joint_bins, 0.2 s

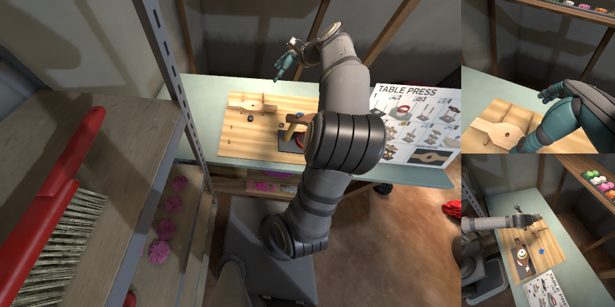R joints -20 17 -32 81 46 52 -9, 587 63 1052, 5 52 -85, 99 -10 0, 81, tips 13 -9 104, 18 87 105, 3 88 105. Torso joints 437. Base. Camera 7 167 1393, 51 6 -86, 12 -99 0

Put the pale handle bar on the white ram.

135 145 141 135 148 112 103 255 128 128 128 128 128 128 128 128 128 128 128 128 128
